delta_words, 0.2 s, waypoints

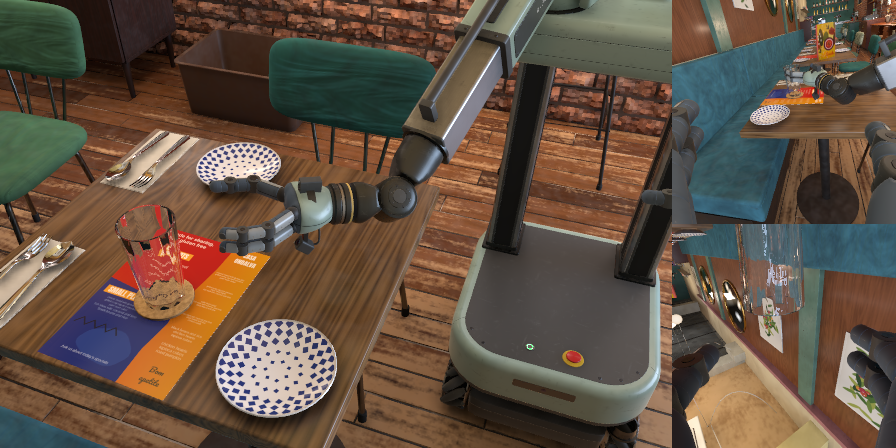R -161 535 683, -96 -12 -25, 25 1 -97, 104, tips 0 -61 145, 12 60 147, -12 60 146. L 371 454 545, -99 7 15, 16 21 97, 126, tips 0 75 145, 12 -74 147, -12 -74 147. Camera 687, -1 63 77, 100 2 0

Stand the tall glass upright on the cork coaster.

done
